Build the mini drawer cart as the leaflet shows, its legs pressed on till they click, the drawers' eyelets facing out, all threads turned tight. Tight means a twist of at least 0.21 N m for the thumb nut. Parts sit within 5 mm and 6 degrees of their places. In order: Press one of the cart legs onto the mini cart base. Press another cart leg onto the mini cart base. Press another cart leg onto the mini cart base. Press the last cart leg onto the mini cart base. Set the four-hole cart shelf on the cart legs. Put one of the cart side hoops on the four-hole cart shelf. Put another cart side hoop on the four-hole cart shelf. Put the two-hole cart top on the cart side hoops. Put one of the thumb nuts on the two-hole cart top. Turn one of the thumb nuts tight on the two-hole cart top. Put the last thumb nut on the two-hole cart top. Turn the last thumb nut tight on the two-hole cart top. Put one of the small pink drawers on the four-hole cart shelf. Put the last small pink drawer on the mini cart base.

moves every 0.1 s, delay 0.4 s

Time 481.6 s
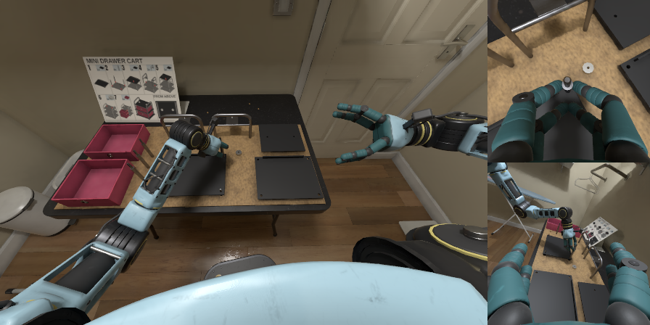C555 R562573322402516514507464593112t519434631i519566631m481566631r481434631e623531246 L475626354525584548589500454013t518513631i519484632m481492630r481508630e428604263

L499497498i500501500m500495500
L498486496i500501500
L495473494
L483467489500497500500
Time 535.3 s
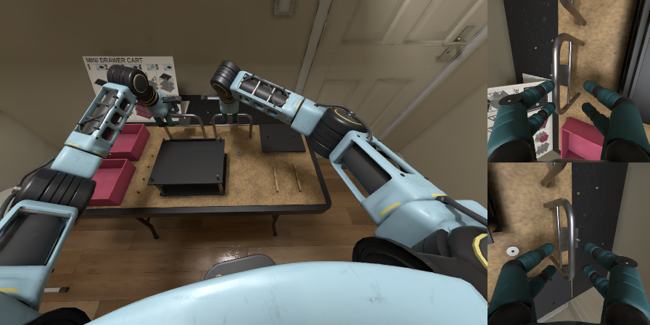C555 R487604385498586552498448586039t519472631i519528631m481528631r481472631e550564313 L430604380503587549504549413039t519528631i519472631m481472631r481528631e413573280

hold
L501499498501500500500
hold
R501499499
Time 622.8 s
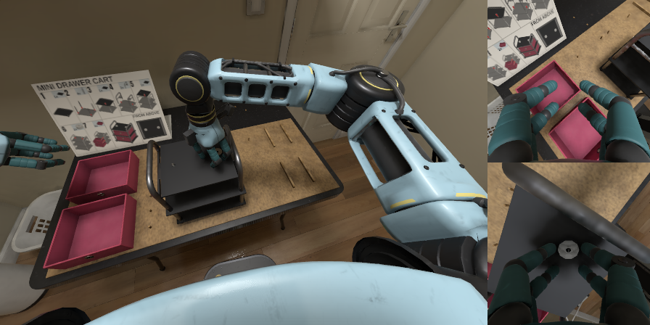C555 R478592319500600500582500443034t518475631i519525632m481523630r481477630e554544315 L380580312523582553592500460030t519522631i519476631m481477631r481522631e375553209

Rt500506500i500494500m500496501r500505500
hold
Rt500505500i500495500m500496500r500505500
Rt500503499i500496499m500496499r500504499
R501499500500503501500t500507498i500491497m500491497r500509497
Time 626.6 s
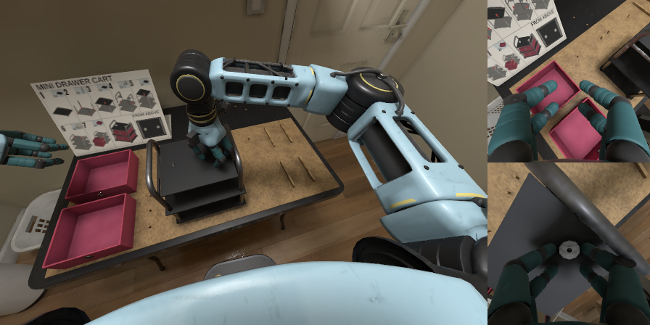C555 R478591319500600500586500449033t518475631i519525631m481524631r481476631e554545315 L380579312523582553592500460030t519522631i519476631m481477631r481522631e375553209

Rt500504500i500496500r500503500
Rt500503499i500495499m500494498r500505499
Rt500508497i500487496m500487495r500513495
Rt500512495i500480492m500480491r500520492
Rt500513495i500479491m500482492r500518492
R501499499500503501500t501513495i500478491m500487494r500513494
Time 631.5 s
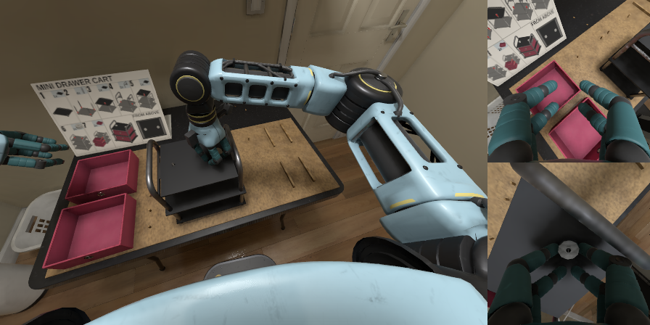C555 R478591319500600500571500430023t518480631i519520631m481509628r481490628e553545315 L380579312523582553592500460030t519522631i519476631m481477631r481522631e375553209

R502499508500556500500i500489497m500502501r500498501
R502499505500537500500t500505499i500490497m500503501r500497501
Rt500504499i500492498m500504501r500496501
hold
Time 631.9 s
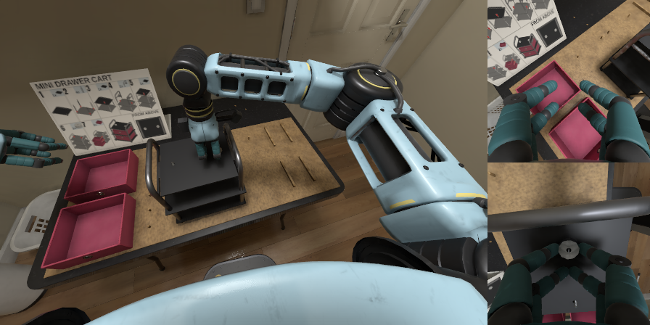C555 R476590323500600500500500400023t518481630i519520631m481507627r481492627e552543314 L380578312523582553592500460030t519522631i519476631m481477631r481522631e375553209

hold
Rt501505498i500491497m500500501r500500501
Rt501507498i500489496m500497499r500503499
R501499499500499500500t500505499i500492498m500499500r500501500
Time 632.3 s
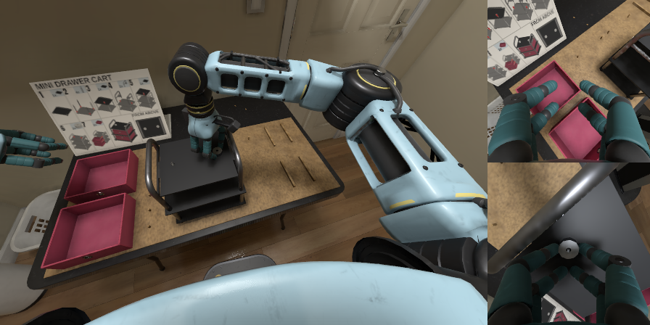C555 R476590324500600500461500408023t518480631i519520631m481510628r481489628e552543314 L380578312523582553592500460030t519522631i519476631m481477631r481522631e375553209

R501499497500491500500t500501500i500498500
R500499495500479500500t499499500i500502500m500503500r500497500
R500500492501459500500t500497500i500503500m500505500r500495500
R501500490501442500500t500496500i500504500m500506501r500494501
R503500488500430500500m500504500r500496500e503501500
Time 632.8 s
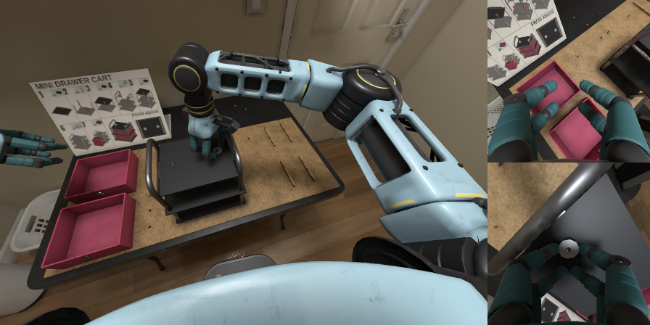C555 R476590324500600500462500408024t518480631i519520631m481510628r481490628e552543314 L380578312523582553592500460030t519522631i519476631m481477631r481522631e375553209

R505499487500425500500t500499500m500507501r500493501
R507499488500423500500m500508502r500493502
R508499490500426500500t500499500r500493502
R507500493500445500500t500499500m500505501
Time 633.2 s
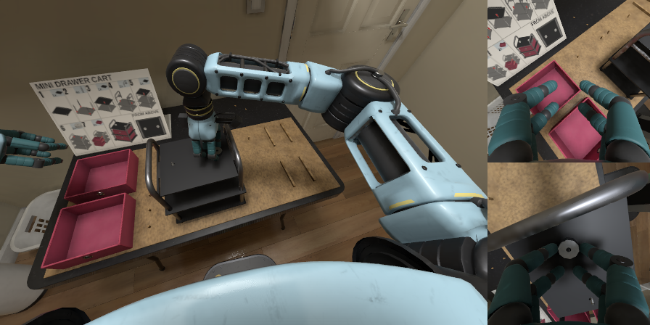C555 R476590322500600500514500401031t518476631i519523631m481515629r481485629e552544315 L380578312523582553592500460030t519522631i519476631m481477631r481522631e375553209

Rm500503501r500497501
hold
Rr500498500
Rm500501500
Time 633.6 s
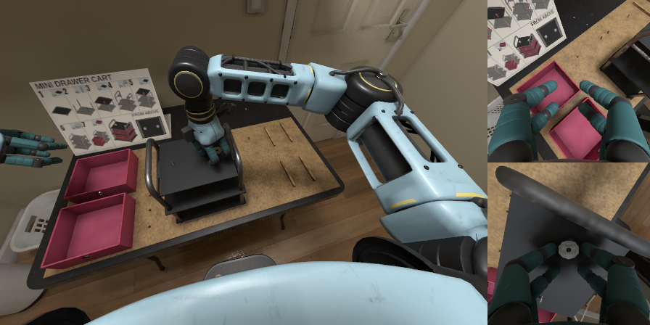C555 R478590319500600500580500439033t518475631i519524631m481522631r481478631e554545315 L380578312523582553592500460030t519522631i519476631m481477631r481522631e375553209

Rr500499500
Rt500505500i500494500m500495500r500505500
Rm500495500r500505500
hold
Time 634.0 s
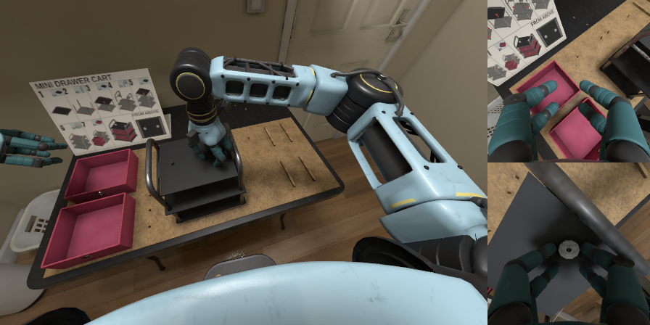C555 R478590319500600500586500449033t518475631i519524631m481524631r481476631e555545315 L380578312523582553592500460030t519522631i519476631m481477631r481522631e375553209

Ri500496499
Rt500506498i500488496m500490497r500510497
Rt500512496i500480492m500482493r500517493
R501499500500503500500t500514494i500477490m500480491r500520491
R498499501500520500500t500512495i500479491m500487494r500513494e496497500
R496499504500540500500t500512496i500480492m500495498r500505498
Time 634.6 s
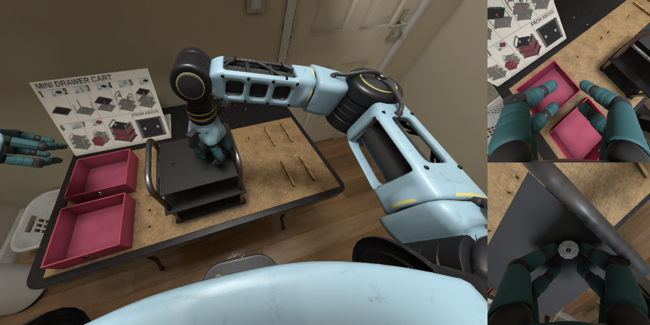C555 R478590319500600500586500449025t518479631i519520632m481519631r481480631e554545315 L380578312523582553592500460030t519522631i519476631m481477631r481522631e375553210

R495499506500558500500t500510498i500483494m500498500r500502500
R495499509500569500500t500509498m500499501r500501501e493496499
R497499510500574500500t500508498i500485495m500500501r500500501e495495499
R499499511501575500500t500506498i500488496m500502501r500498501e496495499
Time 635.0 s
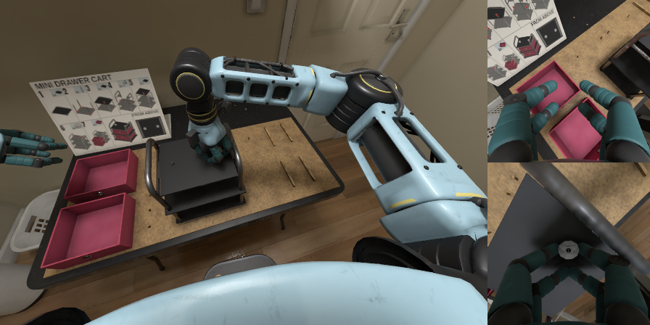C555 R478591319500600500580500440021t518481630i519518631m481506626r481494626e554545315 L380578312523582553592500460030t519522631i519476631m481477631r481522631e375553209

R501499510501567500500t501505499i500491498m500505502r500496502e499496499
R502499508500556500500t501503499i500493498m500506502r500494502
R502499505500537500500i500494498m500506502r500494502
Rt500502500i500495499m500505502r500494502
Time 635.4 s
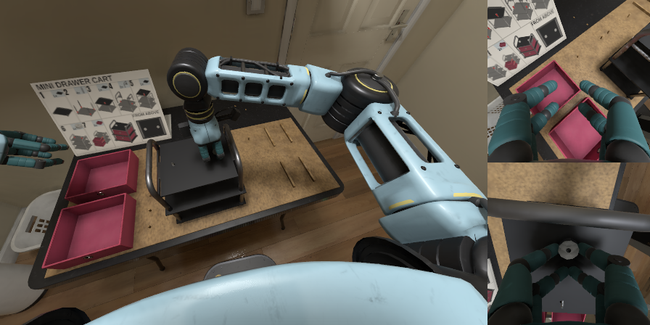C555 R476591322500600500521500402021t518481631i519519631m481507627r481493627e552544315 L380578312523582553592500460030t519522631i519476631m481477631r481522631e375553209

Rm500504501
hold
Ri500496498m500502500
Rt500502499i500496499m500502500r500498500
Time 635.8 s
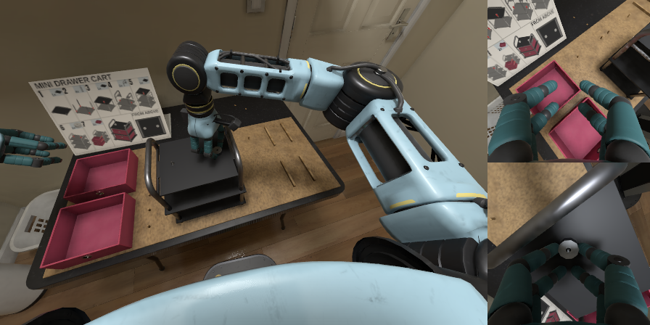C555 R476590324500600500464500407022t519480631i519519631m481512629r481487629e552543314 L380577312523582553592500460030t519522631i519476631m481477631r481522631e375553210

R501500499500499501500i500497499m500501500r500499500
R501500498500491501500t500501500i500499500
R500499496500479500500t500499500i500501500
R500499493500460500500t500496500i500503500m500502500r500498500
R501500490501442500500t500494500i500505500m500505500r500495500e500500500
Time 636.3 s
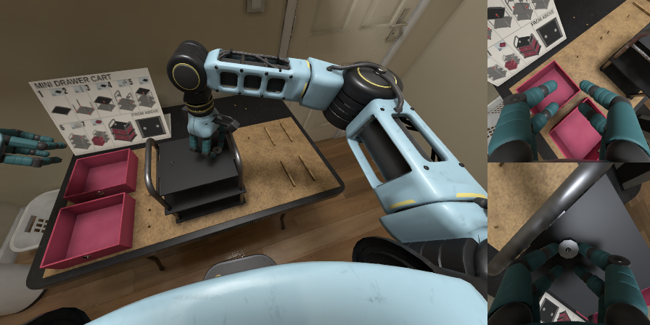C555 R476590325500600500460500408023t518480631i519519632m481516630r481483630e552543314 L380577312523582553592500460030t519522631i519476631m481477631r481522631e375553210

R502500488501430500500i500506500m500507501r500493501
R505499487501425500500t500499500i500503500
R507499488500423500500m500504501
R508499489500426500500i500500499r500498500
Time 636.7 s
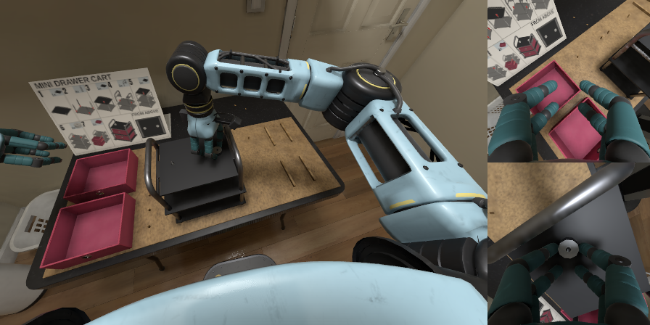C555 R476590323500600500494500400029t519476631i519522632m481518630r481482630e552543314 L380577312523582553592500460030t519522631i519476631m481477631r481522631e375553210

R507500493500445500500m500502500e505503501
R505500495500468500500r500499500e504498500
Re501498500
hold
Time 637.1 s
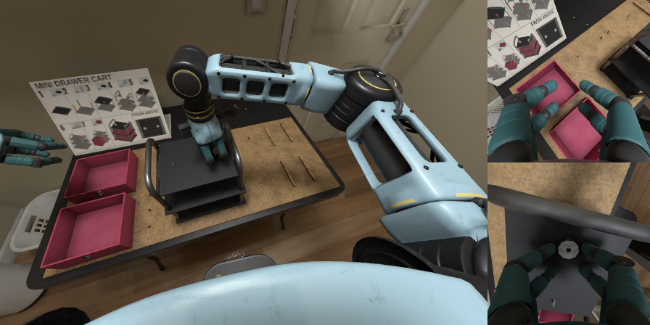C555 R477590319500600500569500427034t519475631i519525632m481523631r481477631e554545315 L380578312523582553592500460030t519522631i519476631m481477631r481522631e375553210

Ri500499500
hold
Rt500505500i500496500m500495500r500505500
Ri500496500
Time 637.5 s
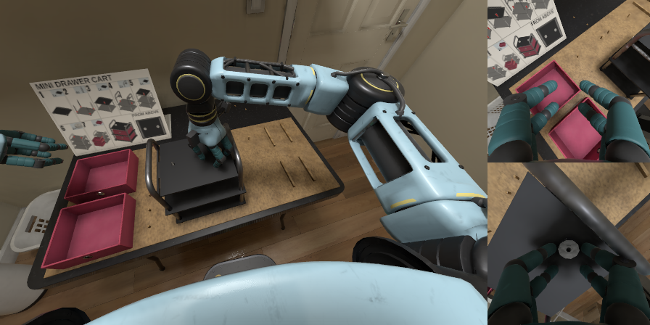C555 R478590318500600500586500449033t519475631i519525631m481525631r481476631e555545315 L380578312523582553592500460030t519522631i519476631m481477631r481522631e375553209

Rt500505500i500496500m500495500r500505500
Rt500501500i500499500m500498500r500502500
Rt500505498i500493498m500493498r500507498
Rt500511496i500485495m500485494r500515494
R501500500500503500500t500515494i500479492m500479491r500521491
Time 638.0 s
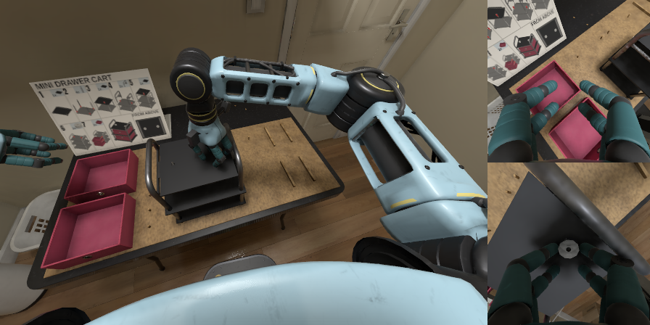C555 R478590318500600500586500449025t519480631i519521631m481520631r481480631e555545315 L380578312523582553592500460030t519522631i519476631m481477631r481522631e375553209

R499499502500520500500t500513496i500481493m500485494r500515494
R496499504500540500500t500511497i500483494m500493498r500507498
R495499507500559500500t500508498i500487496m500499501r500501501
R495499509500570500500t500506498i500490497m500502501r500497501e494495499
R497499510500575500500t500504499i500493498m500505502r500495502
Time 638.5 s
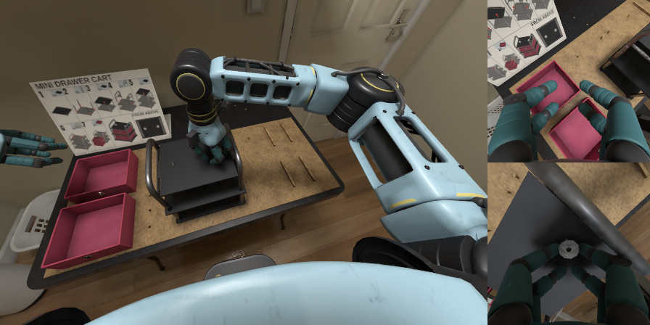C555 R478590319500600500585500447020t518482630i519519630m481506626r481494626e554545315 L380578312523582553592500460030t519522631i519476631m481477631r481522631e375553209

R499499511500575500500t500503499i500495499m500506502r500494502
R501499510500567500500t500502499i500496499m500506502r500494502
R502499508500556500500t500502500i500497500m500506502r500495502
R502500505501537500500i500498499r500496501
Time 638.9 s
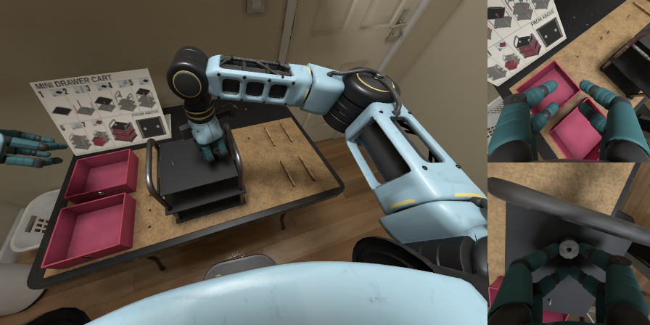C555 R477590321500600500540500408021t518482631i519519631m481508628r481493628e553544315 L380578312523582553592500460030t519522631i519476631m481477631r481522631e375553209

Ri500497499
Ri500497499
Rt500501499i500497499m500502500r500498500
Ri500498499
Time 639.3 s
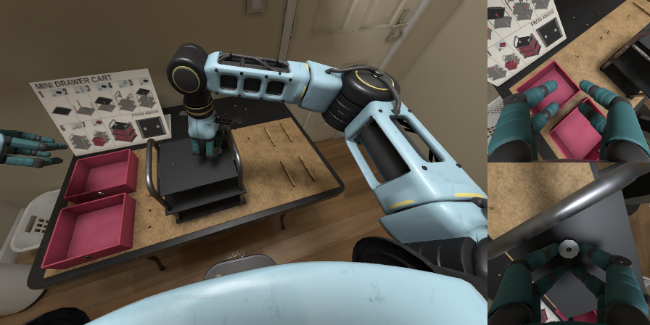C555 R476590324500600500471500404023t518481631i519520631m481514630r481487630e552544314 L380578312523582553592500460030t519522631i519476631m481477631r481522631e375553209

Ri500498500
R502499499500499501500
R501499497500491501500t500501500i500499500m500499500r500501500
R501499495500479500500t500499500i500501500m500501500r500499500
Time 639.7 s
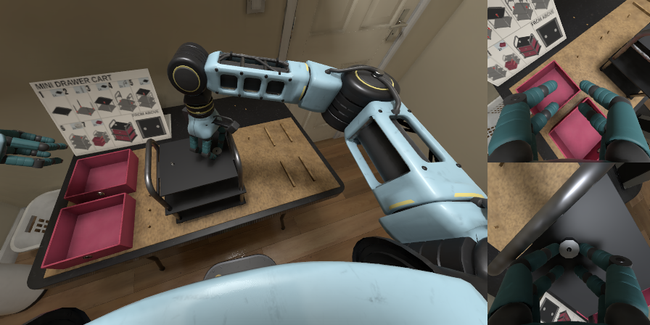C555 R476590325500600500460500408023t518481631i519520631m481517630r481484630e552544315 L380578312523582553592500460030t519522631i519476631m481477631r481522631e375553209

R500499492500459500500t500497500i500503500m500503500r500497500e497500500
R500499489500442500500t500495500i500505500m500505500r500495500e498500500
R502500488500430500500e501500500
R504500487500425500500i500501499m500504500r500496500e504500500
R507500488500423500500i500500499r500497501
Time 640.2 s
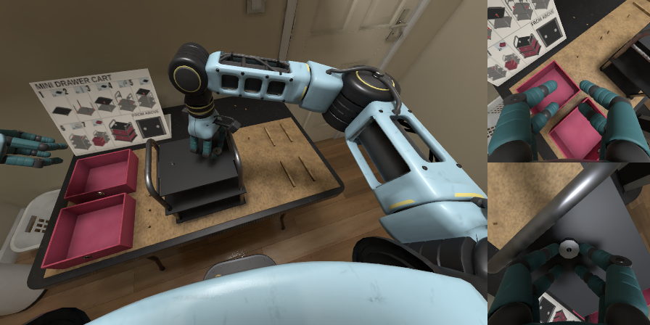C555 R476590324500600500472500404025t518480631i519521631m481517630r481483630e552544315 L380578312523582553592500460030t519522631i519476631m481477631r481522631e375553209

R508499490500426500500i500499500m500503501r500497501
R507499493500445500500
hold
Rr500499500
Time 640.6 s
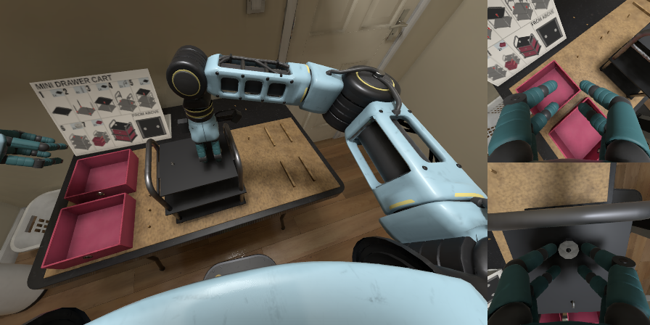C555 R477590321500600500543500410033t518476631i519525631m481522630r481479630e553544315 L380578312523582553592500460030t519522631i519476631m481477631r481522631e375553209

Rr500499500
hold
hold
Rt500505500i500495500m500495500r500505500
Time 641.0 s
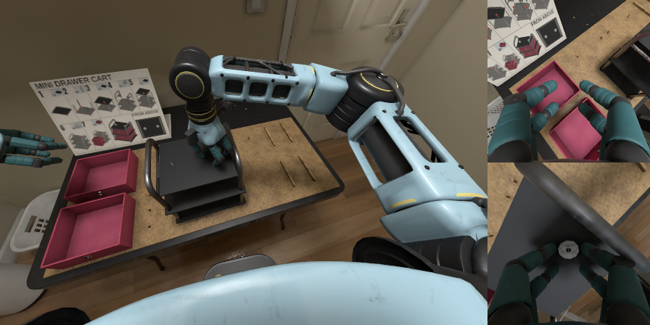C555 R478590319500600500585500447032t518476631i519524631m481524631r481477631e554545315 L380578312523582553592500460030t519522631i519476631m481477631r481522631e375553210

hold
Ri500495500m500495500
Ri500496499m500496499r500504499
Rt500507497i500488496m500489496r500511496
Rt500512495i500480492m500481492r500518492
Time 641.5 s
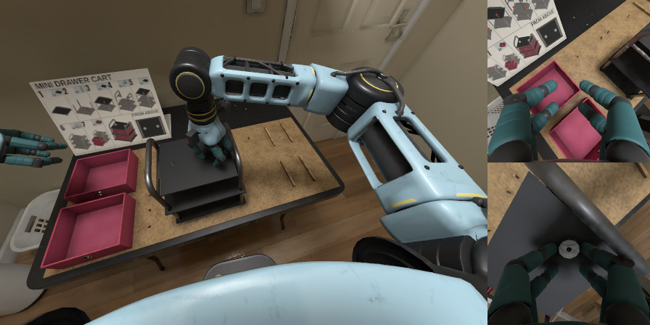C555 R478590318500600500586500449026t518479631i519521631m481522631r481479631e554545315 L380578312523582553592500460030t519522631i519476631m481477631r481522631e375553209

R501500500500503500500t500514495i500478491m500481492r500519492
R499499502500520500500
R496499504500540500500t501512496i500480492m500494498r500506498
R495499506500559500500t501510497i500483494m500497499r500503500e493495499
R495499509500569500500t500508498i500486495m500500501r500500501
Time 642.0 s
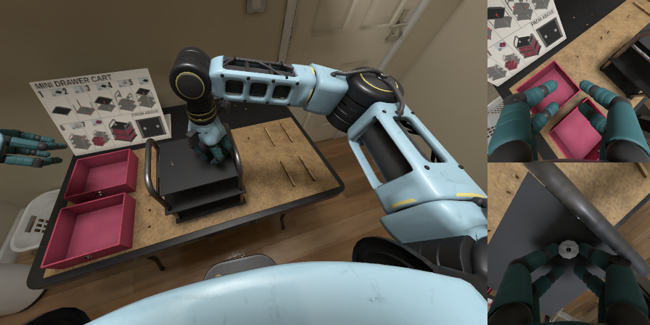C555 R478590318500600500586500449021t518482630i519519631m481508627r481492627e554545315 L380578312523582553592500460030t519522631i519476631m481477631r481522631e375553209

R497499510501574500500t500506498i500488496m500501501r500498501
R499499511501575500500t500505499i500490497m500503501r500497501
R501499510501567500500t500504499i500492498m500505502r500495502
R502499508500556500500t500503500i500494499m500506502r500494502e499498500
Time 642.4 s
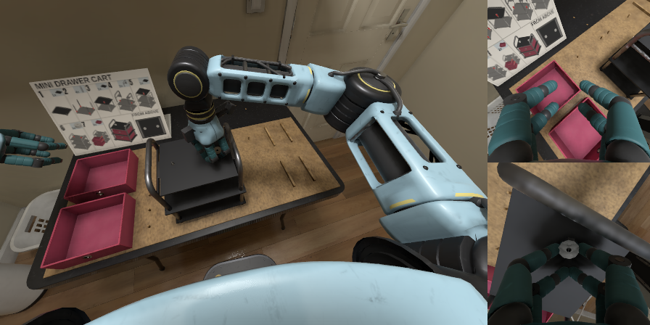C555 R477590320500600500557500418021t519482630i519519631m481506627r481494627e553544315 L380578312523582553592500460030t519522631i519476631m481477631r481522631e375553210

R502499505500537501500i500495499m500505502e501497500
Rt500503499m500504501r500496501
Rt500502499i500495499m500503501r500497501
Ri500496499m500503501r500497501
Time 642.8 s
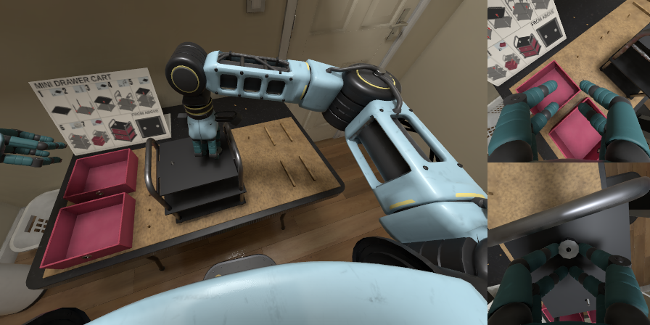C555 R476590323500600500484500401022t518481631i519519631m481510628r481490628e552543314 L380577312523582553592500460030t519522631i519476631m481477631r481522631e375553210

R501500499500501500500t500503499i500494498m500501500r500500501
Rt500506498i500490496m500495498r500505498
Rt500508498i500488496m500492497r500508497
R501499499500498500500t500506498i500491497m500495498r500505498
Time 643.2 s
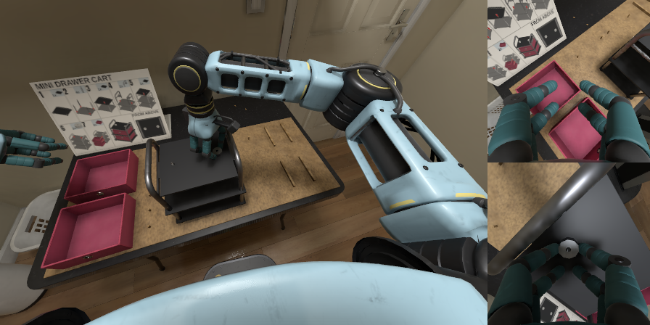C555 R476590325499600500460500408023t518480631i519520631m481514630r481486629e552543315 L380578312523582553592500460030t519522631i519476631m481477631r481522631e375553209

R501499498500490500500t500502500i500497500m500501501r500499501
R500499496500479500500t500498500i500502500m500507502r500493502
R500499493500460500500t500496500i500504500m500509502r500491502
R501500490500442500500t500495500i500505500m500509501r500491501
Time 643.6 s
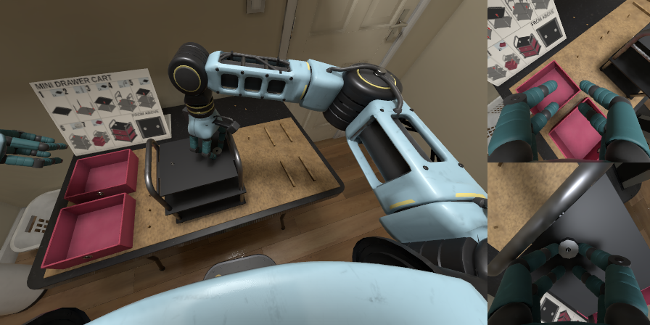C555 R476590324500600500460500408021t518481630i519519631m481510628r481490628e552543315 L380578312523582553592500460030t519522631i519476631m481477631r481522631e375553209

R502500488500430500500e502501500
R504500487500425500500t500498500m500506501r500494501
R507499487500423500500m500505501r500495501
R508499489501426500500
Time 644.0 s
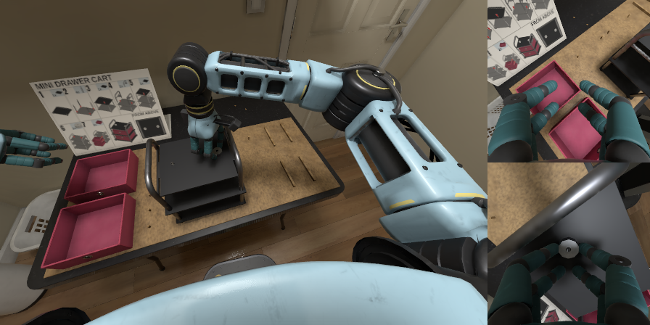C555 R476590323500600500485500401027t518478631i519521631m481516630r481484630e552544315 L380578312523582553592500460030t519522631i519476631m481477631r481522631e375553209

R507499493500445500500
R505500496500468500500
Rm500501500r500499500
hold
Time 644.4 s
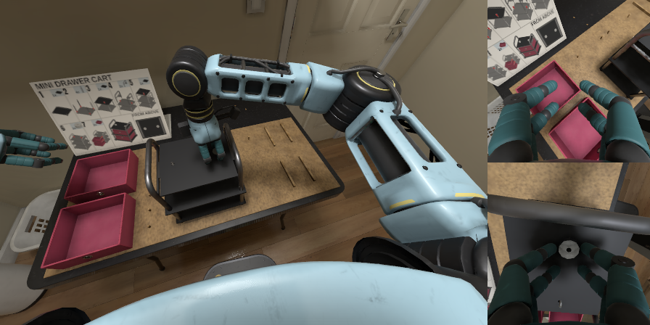C555 R477590320500600500561500421032t518476631i519524631m481522631r481478631e554545315 L380578312523582553592500460030t519522631i519476631m481477631r481522631e375553209

hold
hold
Rt500504500i500494500m500496500r500505500
hold
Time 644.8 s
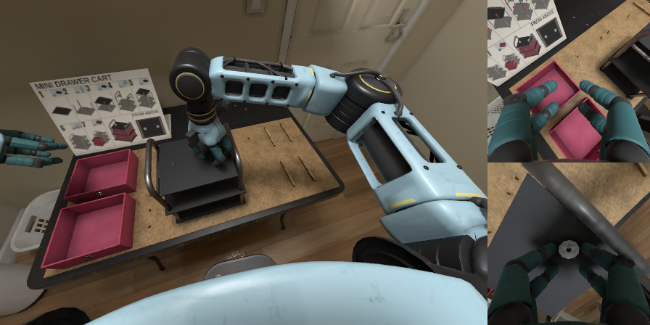C555 R478590319500600500586500449032t518476631i519524631m481524631r481476631e554546315 L380578312523582553592500460030t519522631i519476631m481477631r481522631e375553209

Rm500496500
Rt501500500i500498499m500499500r500501500
Rt500504499i500490497m500492498r500507498
Rt500510496i500482493m500484494r500516494
R501499499500503500500t500514495i500477490m500480491r500520491
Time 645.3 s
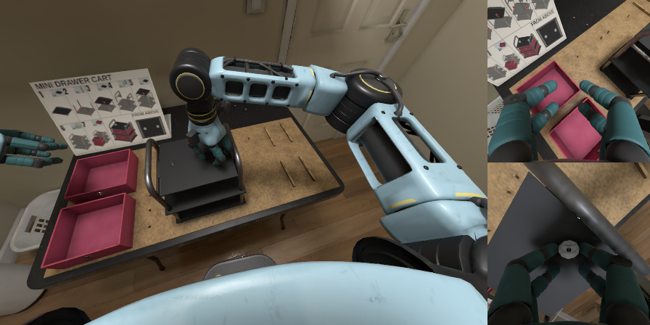C555 R478590319500600500586500449025t518479631i519521632m481520631r481480631e554546315 L380578312523582553592500460030t519522631i519476631m481477631r481522631e375553209

R499499501500520500500m500485493r500516493e497497500
R496499504500540500500t500514496i500476490m500490496r500510496
R495499507500559500500i500477491m500493498
R495499509500569500500t500513496r500507498e493496499
R497499510501574500500t500511496i500480492m500495498r500505498e495495499
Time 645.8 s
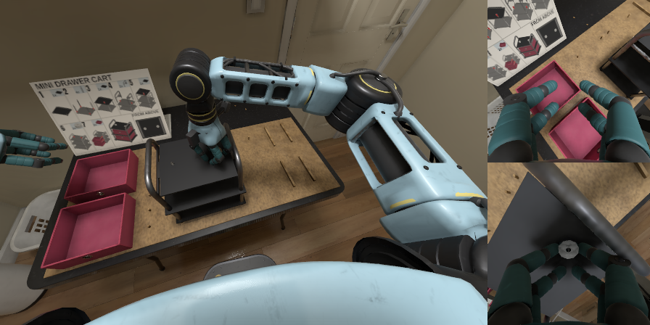C555 R478590319500600500585500447021t519481630i519519631m481507626r481494626e554545315 L380578312523582553592500460030t519522631i519476631m481477631r481522631e375553209

R499499511501575500500t500508497i500484494m500499500r500501500e496495499
R501499510501568500500t500506498i500488496m500503501r500497501e499496499
R502499508500556501500t500504499i500490497m500505502r500495502
R502499505500537501500i500491498m500505502r500495502
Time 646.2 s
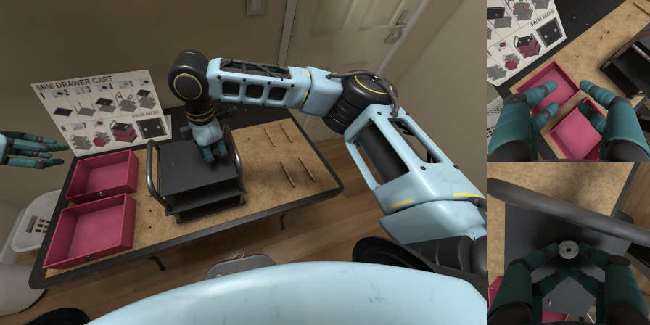C555 R477591321500600499540499408021t519481630i519519631m481506626r481494627e552545315 L380579312523582553592500460030t519522631i519476631m481477631r481522631e375554209

Ri500491497
R501500501500508500500t500506499i500489497m500501500r500499500
Ri500489496m500499499r500501499
hold
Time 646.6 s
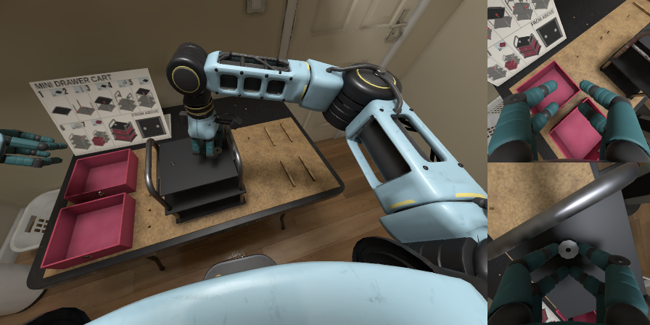C555 R476590324500600500471500404022t519480630i519519631m481509628r481491628e552543314 L380578312523582553592500460030t519522631i519476631m481477631r481522631e375553210

hold
Rt500504499i500491497m500502501r500498501
hold
R501499498500495500500t500502500i500496499m500501501r500499501
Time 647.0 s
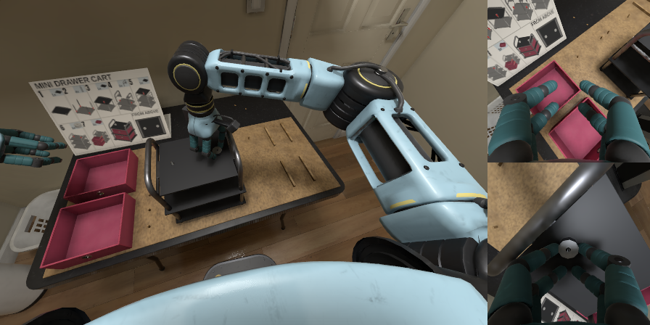C555 R476590325500600500460500408022t519480631i519519631m481511628r481490628e552543315 L380577312523582553592500460030t519522631i519476631m481477631r481522631e375553210

R501499497500486500500t500501500i500499500m500499499r500501499
R500499494500469500500t500498500i500502500m500501499r500499499
R500500491500450500500t500496500i500504500m500503500r500497500
R501500488500435500500t500495500i500505500m500505500r500495500e501501500
R503499487500427500500t500497500m500506501r500493501
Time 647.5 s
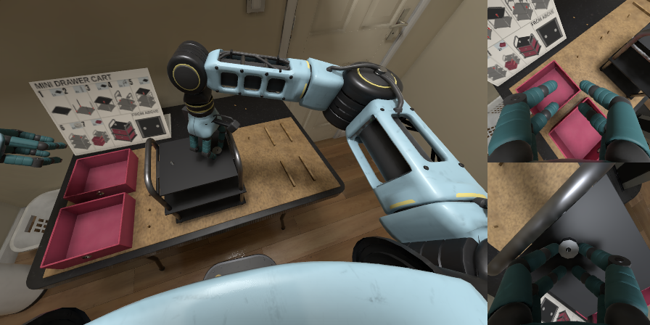C555 R476590324500600500464500407024t519480631i519520631m481512629r481489629e552543314 L380578312523582553592500460030t519522631i519476631m481477631r481522631e375553210

R506499488500424500500i500502500m500507502r500492502
R508499489500422500500m500507502r500492502
R508500491500435500500m500506502r500494502e506501501
R506500494500457500500m500505501r500495501e506499500
